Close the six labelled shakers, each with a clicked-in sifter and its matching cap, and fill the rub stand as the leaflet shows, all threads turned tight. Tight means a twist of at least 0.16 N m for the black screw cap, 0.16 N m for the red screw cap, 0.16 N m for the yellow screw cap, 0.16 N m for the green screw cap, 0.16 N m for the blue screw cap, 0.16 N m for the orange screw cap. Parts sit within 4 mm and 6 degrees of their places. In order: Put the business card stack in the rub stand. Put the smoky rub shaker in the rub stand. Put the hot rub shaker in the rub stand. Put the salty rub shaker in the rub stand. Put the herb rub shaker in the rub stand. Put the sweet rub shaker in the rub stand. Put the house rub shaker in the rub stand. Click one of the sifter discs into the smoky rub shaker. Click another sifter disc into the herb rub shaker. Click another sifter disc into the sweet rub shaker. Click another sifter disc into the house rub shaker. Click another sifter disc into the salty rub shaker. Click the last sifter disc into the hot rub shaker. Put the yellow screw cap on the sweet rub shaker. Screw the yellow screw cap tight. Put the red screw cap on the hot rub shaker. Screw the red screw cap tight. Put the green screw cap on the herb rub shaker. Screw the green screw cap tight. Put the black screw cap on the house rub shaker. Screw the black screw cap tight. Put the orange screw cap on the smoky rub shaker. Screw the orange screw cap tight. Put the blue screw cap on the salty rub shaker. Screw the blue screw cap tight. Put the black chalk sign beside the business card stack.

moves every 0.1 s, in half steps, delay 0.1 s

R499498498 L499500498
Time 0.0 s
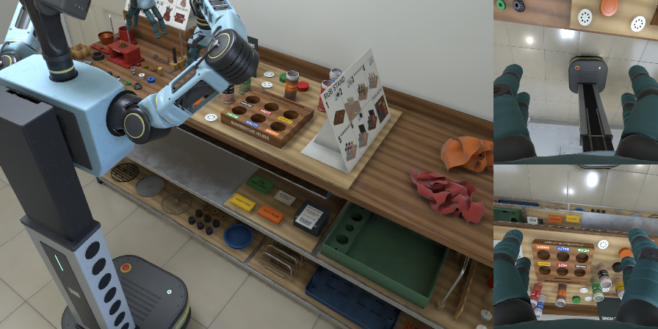C542 R477649525500600500412500548112t519434631i519566631m481566631r481434631e495602450 L416651597500600500588500452112t519566631i519434631m481434631r481566631e347610565

R499494498 L498494497
R499480498e499482503 L498480497e504484500
R496462498e499464503 L498462497e503466501
R496448498e499448503 L497448499e503450501
R496448498e502446503 L496448498e501448502
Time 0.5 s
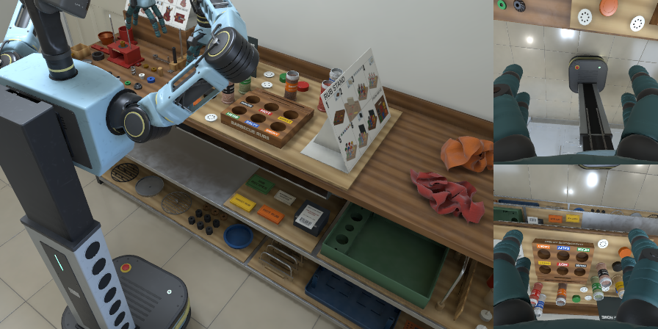C542 R477645525500600500412500548112t519434631i519566631m481566631r481434631e495597450 L416646597500600500588500452112t519566631i519434631m481434631r481566631e347605565

R498460497e502458503 L496460498e503458501
hold
R499490498 L499490498
hold
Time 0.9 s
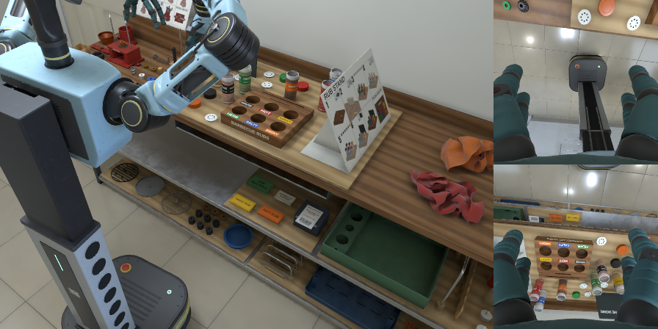C542 R477640524500600500412500548112t519434631i519566631m481566631r481434631e495592450 L416642597500600500588500452112t519566631i519434631m481434631r481566631e347600565

hold
hold
hold
B501499498
B506496493
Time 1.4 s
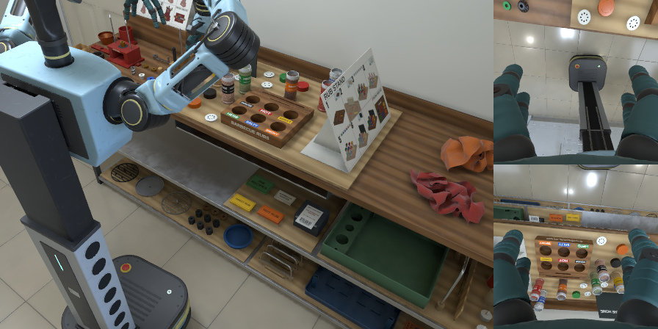C542 R477640525500600500412500548112t519434631i519566631m481566631r481434631e495592450 L416641597500600500588500452112t519566631i519434631m481434631r481566631e348600565

B514490484
B522484475
B529478467
B536473459
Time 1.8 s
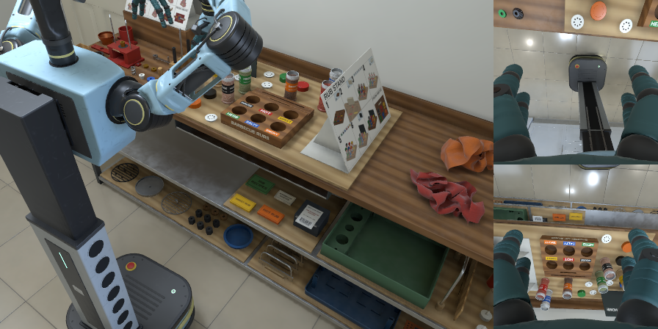C542 R486639523500600500415500553112t519434631i519566631m481566631r481434631e503592447 L429641598500600500585500447112t519566631i519434631m481434631r481566631e364600571

B542468452
B546464446
B549461441
B552459438
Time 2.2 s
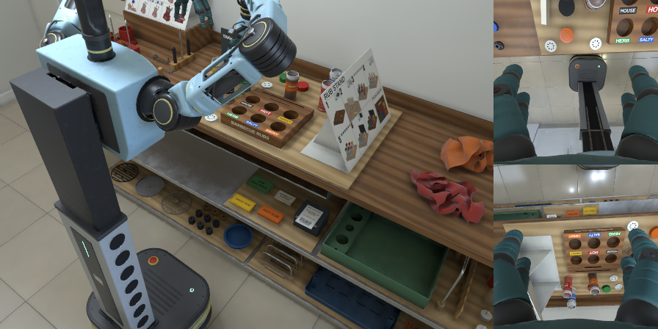C542 R515640516500600500424500565112t519434631i519566631m481566631r481434631e521592438 L470642599500600500577500436112t519566631i519434631m481434631r481566631e402600582

L500498494 B553457436
B554457436
B553458437
B552460439
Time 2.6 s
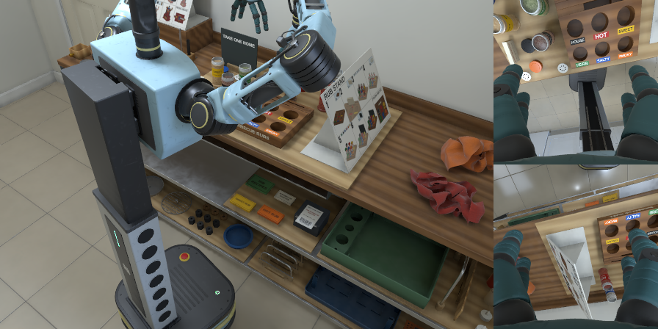C542 R550640501500600500437500578112t519434631i519566631m481566631r481434631e541592423 L520642591500600500564500423112t519566631i519434631m481434631r481566631e450600587

B548462443
B544465448
B539469454
B534474460
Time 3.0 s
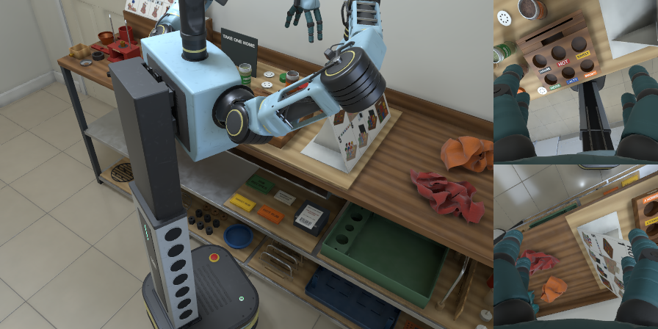C542 R577640482500600500450500587112t519434631i519566631m481566631r481434631e555592407 L562642576500600500550500414112t519566631i519434631m481434631r481566631e490600584

B527480468
B520486477
B512491487
hold
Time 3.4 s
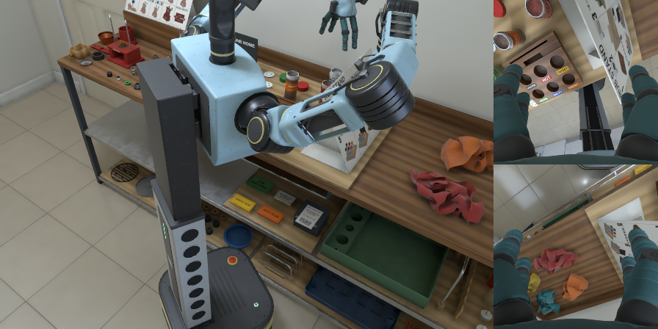C542 R590640470500600500458500591112t519434631i519566631m481566631r481434631e560592400 L584642565500600500542500409112t519566631i519434631m481434631r481566631e508600580

hold
R493498502
hold
hold
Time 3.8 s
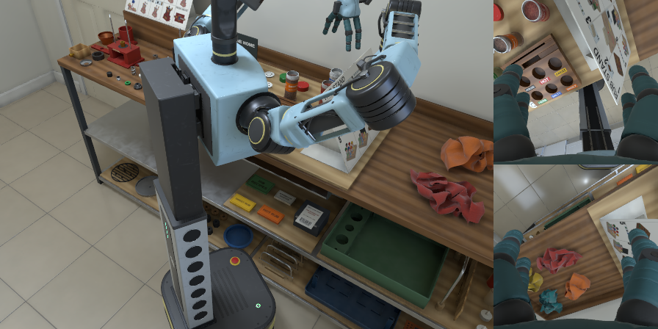C542 R589639471500600500458500591112t519434631i519566631m481566631r481434631e560592400 L582641565500600500542500409112t519566631i519434631m481434631r481566631e509600580

hold
hold
hold
hold
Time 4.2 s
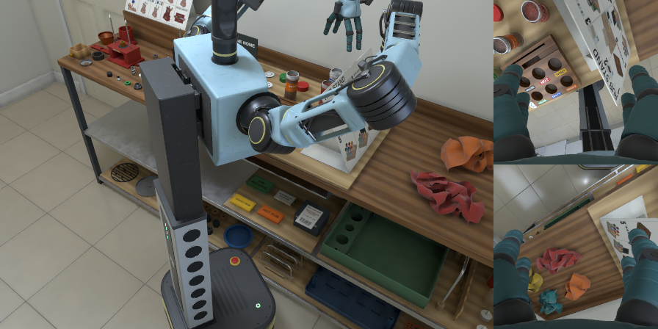C542 R590640471500600500458500591112t519434631i519566631m481566631r481434631e560592400 L583641565500600500542500409112t519566631i519434631m481434631r481566631e509600580

hold
hold
hold
E504501
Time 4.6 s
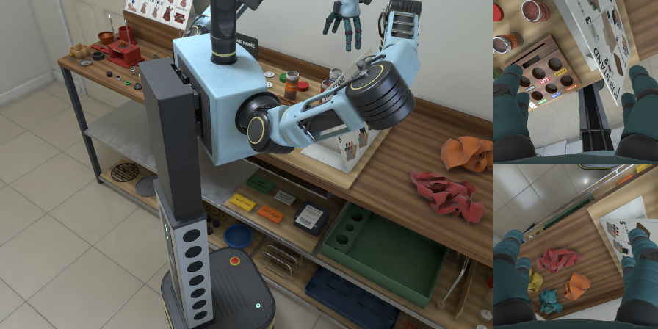C542 R590640471500600500458500591112t519434631i519566631m481566631r481434631e561592400 L583641565500600500542500409112t519566631i519434631m481434631r481566631e509600580

E523506
E554514
E589524
E617531
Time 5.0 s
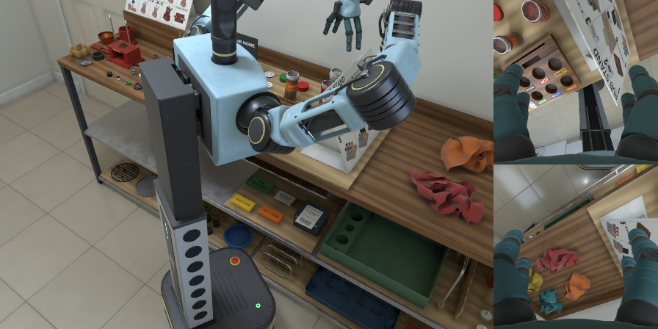C542 R590640471500600500458500591112t519434631i519566631m481566631r481434631e561592400 L583641565500600500542500409112t519566631i519434631m481434631r481566631e509600580

E629534
E623532
E600526
E565517
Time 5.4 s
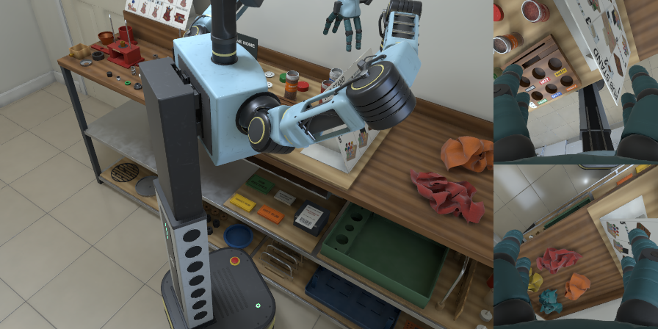C542 R590640471500600500458500591112t519434631i519566631m481566631r481434631e561592400 L583641565500600500542500409112t519566631i519434631m481434631r481566631e509600580

hold
hold
hold
hold
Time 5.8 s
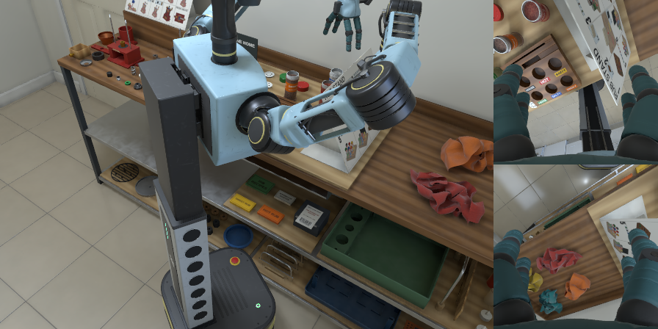C542 R590640471500600500458500591112t519434631i519566631m481566631r481434631e561592400 L583641565500600500542500409112t519566631i519434631m481434631r481566631e509600580

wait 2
R497534499
R497570499
R497600499
R496610500e524528495
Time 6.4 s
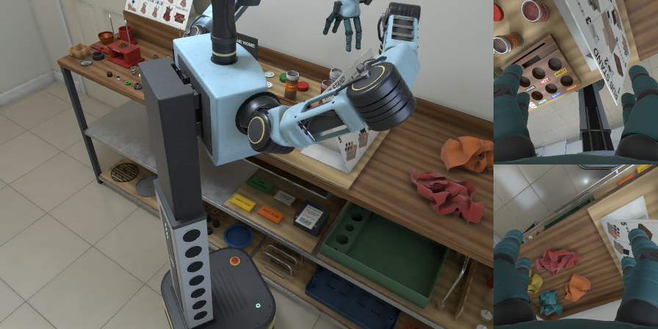C542 R590646471500600500458500591112t519434631i519566631m481566631r481434631e562594399 L583641565500600500542500409112t519566631i519434631m481434631r481566631e509600580

R496614500e527530497
R496608500
R496578500
R496544500
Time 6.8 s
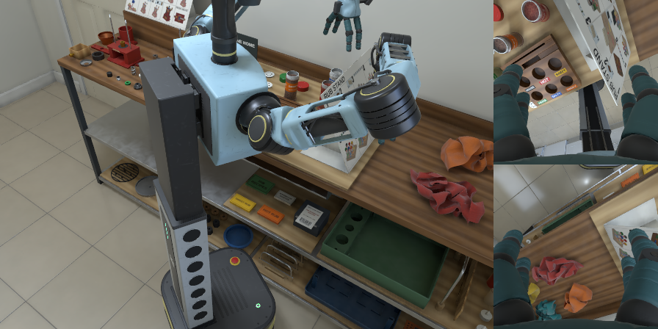C542 R590665471500600500458500591112t519434631i519566631m481566631r481434631e565598399 L583641565500600500542500409112t519566631i519434631m481434631r481566631e509600580

hold
hold
R497500499
hold
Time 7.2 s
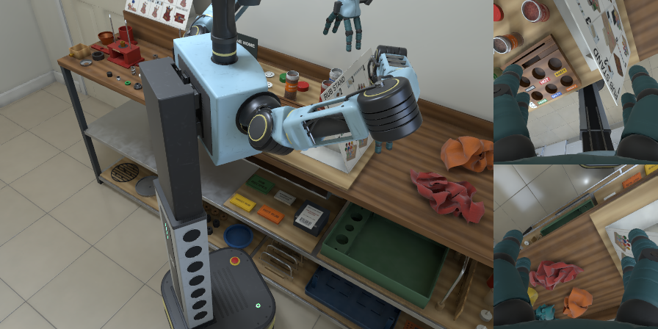C542 R589667471500600500458500591112t519434631i519566631m481566631r481434631e566598399 L583641565500600500542500409112t519566631i519434631m481434631r481566631e509600580

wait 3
R496498500
hold
hold
Re492486508
Re478462520
Re461436536
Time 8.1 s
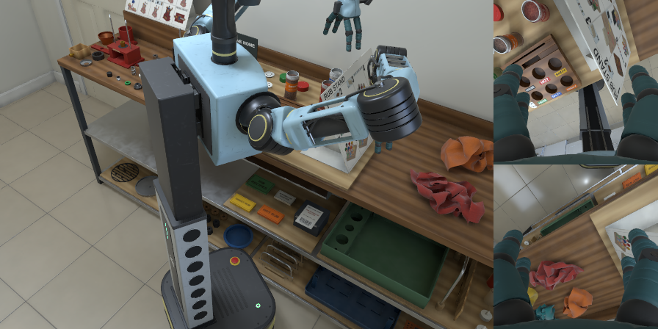C542 R589667471500600500458500591112t519434631i519566631m481566631r481434631e565597400 L583641565500600500542500409112t519566631i519434631m481434631r481566631e509600580

Re448422547
Re443420556
R496496491500492500500 L485502506500494500500t500495500i500505500m500505500r500495500
R492494464500474500500e475492480 L461508521500478500500
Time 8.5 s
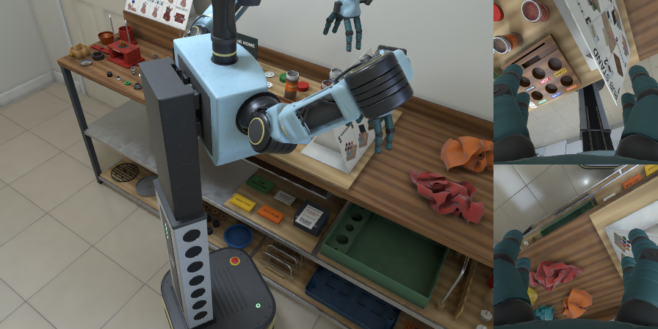C542 R589667471500600500458500591112t519434631i519566631m481566631r481434631e557585406 L583641565500600500542500409112t519566631i519434631m481434631r481566631e509600580

R486492434500450500500e488538423 L428518536500464500500t500495500i500505500m500505500r500495500
R481490402499426498500e482568382 L398530553500452500500t500494501i500509502m500509502r500491502
R474488381499410498500 L376540562500448500500t500499500i500501500m500501500r500499500
R472488371499400498500 L366546568500448500500
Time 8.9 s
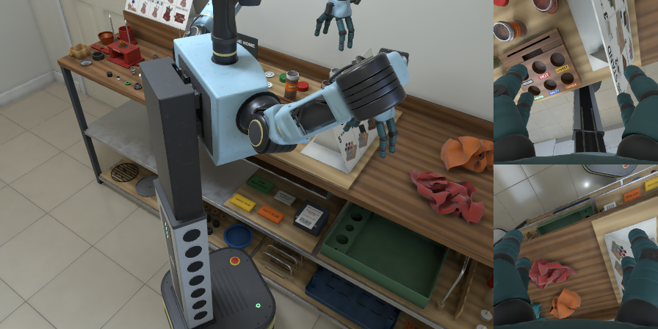C542 R588666460500600501435499576112t519434631i519566631m481566631r481434631e553593391 L573645571500600500559500419101t519559632i519442632m481442632r481558632e496600590

R470488370497398499500e452630373 L362548570500448500500
R472490375496398500500e438614398 L366550568498448501500
R471492378496400500500e412566428 L370550569499448503500
R470492376496400500500e381518452 L369550570499448503500
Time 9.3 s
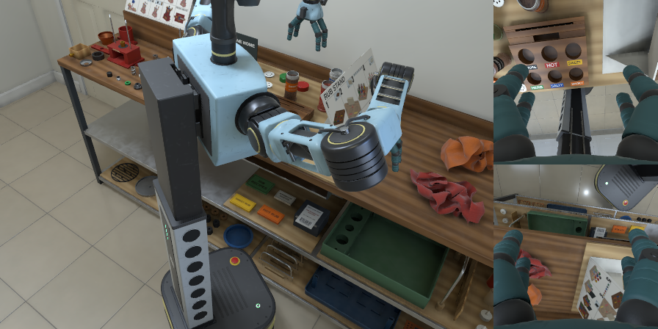C542 R584664440501600502405500532112t519434631i519566631m481566631r481434631e543612372 L552652582501600500579499439104t519560631i519440631m481440631r481560631e475608600

R469490372496398500500 L367548570499448503500
R468488370496396500500 L363542572499448503500
R470488376496396500500 L363534572501448502500
R477490393497396499500 L363522572502446504500
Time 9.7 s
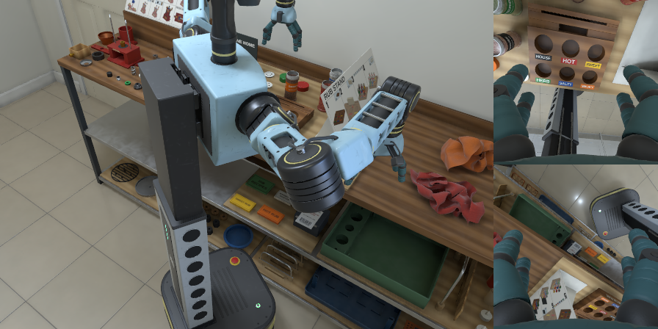C542 R579662419500600501405501470112t519434631i519566631m481566631r481434631e522612367 L529660595502600500594498466104t519560631i519440631m481440631r481560631e454623604

R482494414497404499500 L368514568500448504500
R489496446497430499500 L384506561500454504500e424592477
L400504552500460504500e433558474
L411502547502464504500e433520469
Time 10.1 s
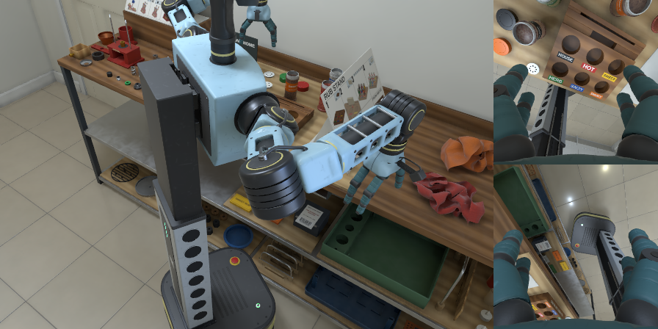C542 R577661408501600501424501435112t519434631i519566631m481566631r481434631e513614366 L512662603502600499599498489104t519560631i519440631m481440631r481560631e441640601

L404500551502462504500e423498460
R500500496498498501500 L388498559502458504500e416492448
R498500496 L374496567502452504500e413488441
L365496571502448504500e412482433
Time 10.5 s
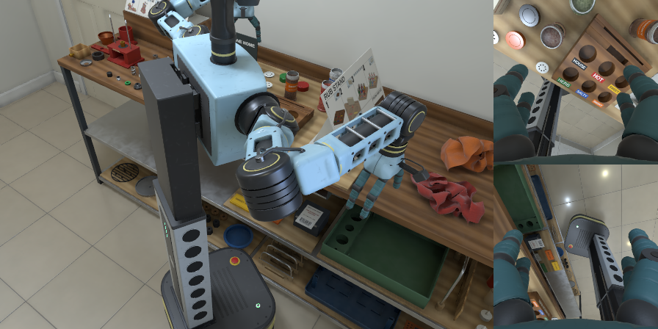C542 R577661408500600500427500432112t519434631i519566631m481566631r481434631e513614366 L497662612501600499600499510104t519560631i519440631m481440631r481560631e428641593

L363504572502446504500e419472430
Re501496502 L365514571502446504500e426458425
L369530570503446503500e432442420
L370546569503446503500e445434423
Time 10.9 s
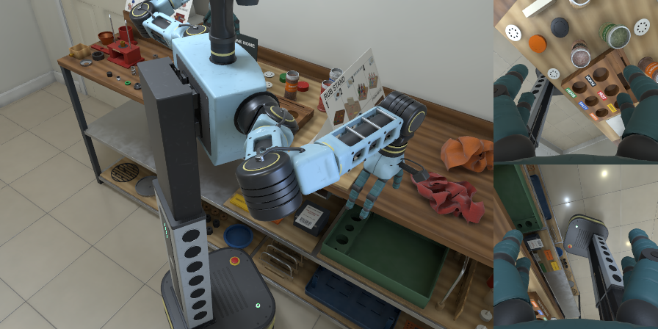C542 R577661407500600500427500431112t519434631i519566631m481566631r481434631e513614366 L474664624501600499591500541104t519560631i519440631m481440631r481560631e416635582

L378564566503446503500e457444433
L384580561503446501500
L399600555503454501500
L415618546503466501500
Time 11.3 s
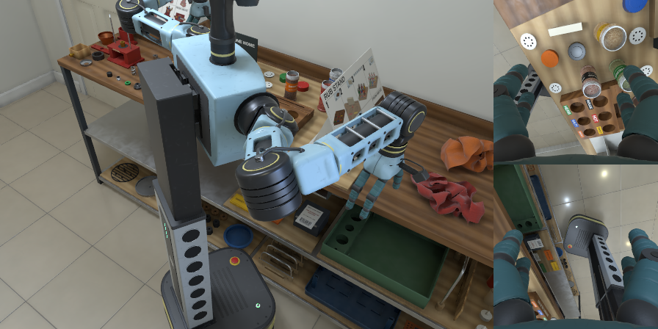C542 R577661407500600500427500431112t519434631i519566631m481566631r481434631e513614366 L456676634501600499576500565104t519560631i519440631m481440631r481560631e411629573

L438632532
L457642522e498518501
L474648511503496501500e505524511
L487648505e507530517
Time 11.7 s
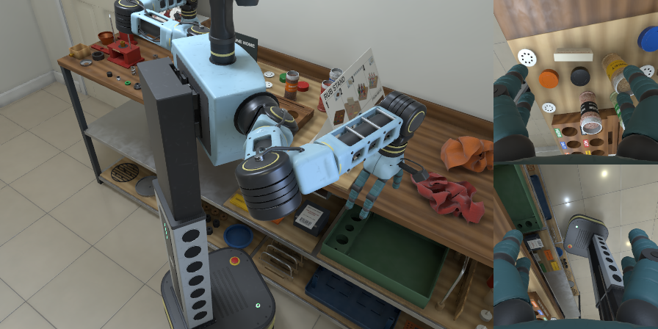C542 R577661407500600500427500431112t519434631i519566631m481566631r481434631e513614366 L448694638501600499570500571104t519560631i519440631m481440631r481560631e410631573

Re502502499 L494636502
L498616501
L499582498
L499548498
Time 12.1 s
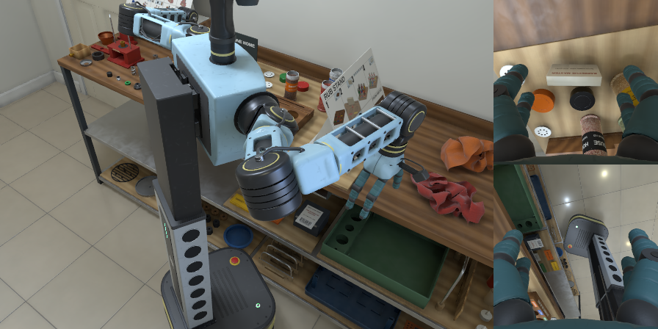C542 R577661408500600500427500431112t519434631i519566631m481566631r481434631e513615366 L447715639501600499570500572104t519560631i519440631m481440631r481560631e412635577

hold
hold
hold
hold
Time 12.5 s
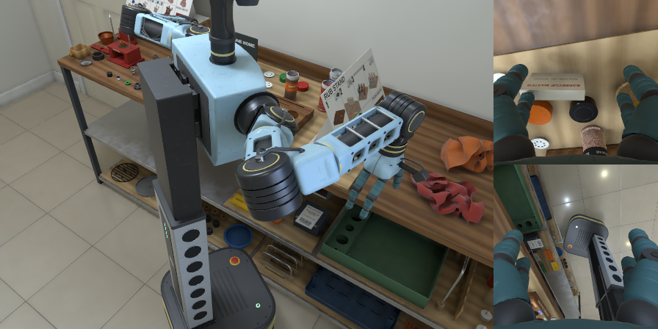C542 R577661407500600500427500431112t519434631i519566631m481566631r481434631e513615366 L447720638500600500570500571104t519560631i519440631m481440631r481560631e412635577

hold
hold
R502502499
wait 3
L501474493
L504452483
L508440462
